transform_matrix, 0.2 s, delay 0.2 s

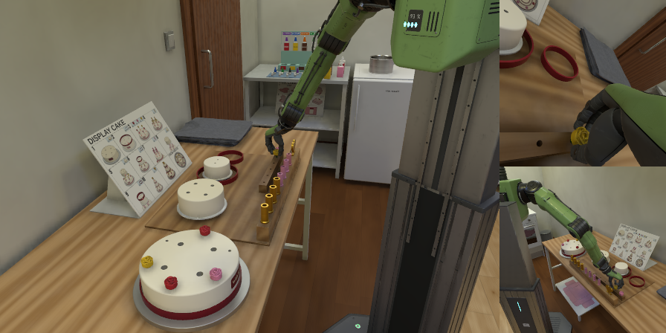R -25 -629 66, -17 -2 -98, 7 -100 0, 21, tips 14 27 124, 25 62 126, 6 63 125, -10 41 58. Base. Camera 856 431 676, -52 -73 -44, -81 59 -3
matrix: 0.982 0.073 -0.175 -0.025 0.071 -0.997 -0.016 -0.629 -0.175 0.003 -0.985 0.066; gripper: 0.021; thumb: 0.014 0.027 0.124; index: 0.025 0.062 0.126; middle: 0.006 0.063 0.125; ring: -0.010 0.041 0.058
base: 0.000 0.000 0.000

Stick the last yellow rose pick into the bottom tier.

matrix: 0.964 0.209 -0.167 0.041 0.202 -0.978 -0.057 -0.623 -0.175 0.021 -0.984 0.114; gripper: 0.005; thumb: 0.017 0.041 0.120; index: 0.023 0.053 0.123; middle: 0.006 0.058 0.123; ring: -0.010 0.042 0.056
